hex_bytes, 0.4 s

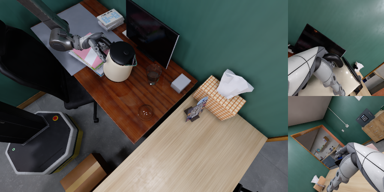R -442 405 -401, 66 5 75, 75 -11 -65, 104, tips 9 -10 133, 25 112 135, 7 113 135, -11 113 131. L -147 509 453, 81 28 -52, -55 2 -84, 37, tips 9 10 133, 23 -42 67, 7 -44 70, -10 -41 64. Camera 780, 1 92 39, 100 -1 0

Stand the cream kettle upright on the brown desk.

8007FF802801800800000800800800800800800800800800800800800677B898A276BAF985E9BE8008008007E87AD85E7E48227E37E780B7ED
